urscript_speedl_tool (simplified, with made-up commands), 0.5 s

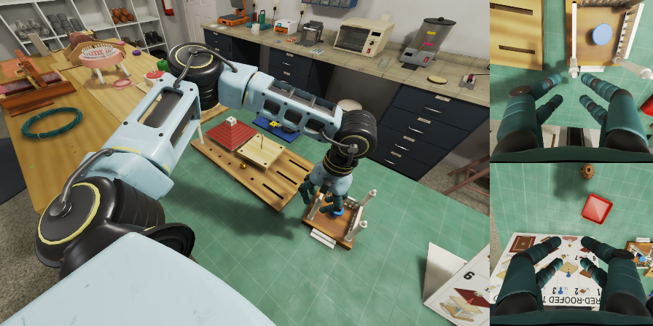R 491 271 -94, 0 100 0, -83 0 55, 26, tips 19 -22 131, 19 21 131, -19 22 131, -19 -21 131. L 192 433 264, 0 100 1, 81 1 -59, 25, tips 19 21 130, 19 -21 131, -19 -21 131, -19 21 131. Base. Camera 591, 0 74 67, 100 0 0

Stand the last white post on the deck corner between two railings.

right: speedl(in_tool([0.000, 0.001, 0.000, 0.00, 0.00, 0.00]), a=5)
right: rq_move(196)
right: set_thumb([0.000, 0.000, 0.000])
right: set_index([0.000, 0.000, 0.000])
right: set_middle([0.000, 0.000, 0.000])
right: set_ring([0.000, 0.000, 0.000])
left: speedl(in_tool([0.023, -0.204, -0.036, 0.00, 0.00, 0.00]), a=5)
left: rq_move(197)
left: set_thumb([0.000, 0.000, 0.000])
left: set_index([0.000, 0.000, 0.000])
left: set_middle([0.000, 0.000, 0.000])
left: set_ring([0.000, 0.000, 0.000])
set_base([0.000, 0.000, 0.000])
